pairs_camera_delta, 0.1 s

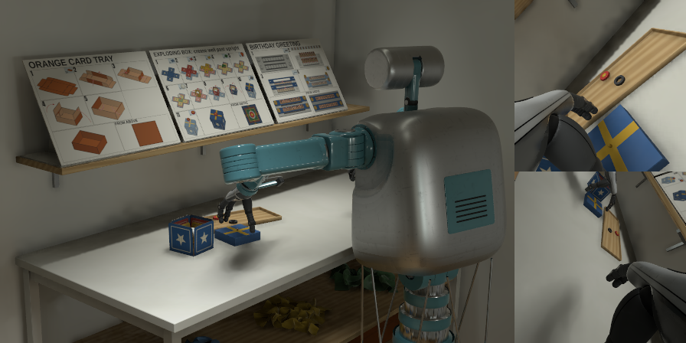R 387 22 2528, 2 91 41, -99 8 -13, 96, tips 15 -27 114, 21 121 115, 4 121 115. L -58 160 2282, -1 97 24, 65 19 -74, 96, tips 15 19 119, 21 -113 120, 4 -113 121. Base. Camera 740, 1 -97 -24

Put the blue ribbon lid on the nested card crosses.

R: position x=+0 y=+0 z=+0 thumb thumb_x=-1 thumb_y=-1 thumb_z=+0 index index_x=+0 index_y=+0 index_z=+0 middle middle_x=+0 middle_y=+0 middle_z=+0 | L: position x=-1 y=+18 z=+3 rotation rx=-0.5 ry=+0.6 rz=-0.4 thumb thumb_x=+0 thumb_y=+0 thumb_z=+0 index index_x=+0 index_y=+0 index_z=+0 middle middle_x=+0 middle_y=+0 middle_z=+0 | base forward=+0 left=+0 turn_left=+0.0
